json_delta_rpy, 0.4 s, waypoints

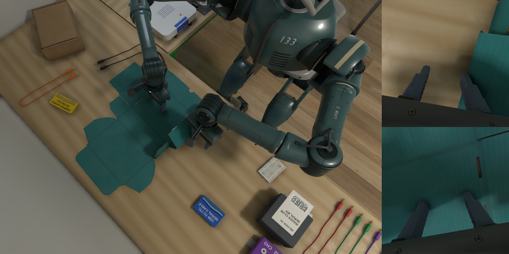R 471 -185 796, 12 0 -99, -2 -100 0, 60. L 467 55 860, 15 0 -99, -1 -100 0, 52. Base. Camera 683 259 1725, -24 -28 -93, -72 69 -2

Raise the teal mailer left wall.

{"right": {"position": {"x": -0.3, "y": -0.1, "z": -7.0}, "rotation": {"roll": 0.1, "pitch": 0.4, "yaw": 0.0}, "grip": 0.55}, "left": {"position": {"x": 0.5, "y": -18.9, "z": 0.2}, "rotation": {"roll": 0.1, "pitch": 0.5, "yaw": 0.0}, "grip": 0.49}, "base": {"forward": -0.2, "left": -0.2, "turn_left": 0.0}}
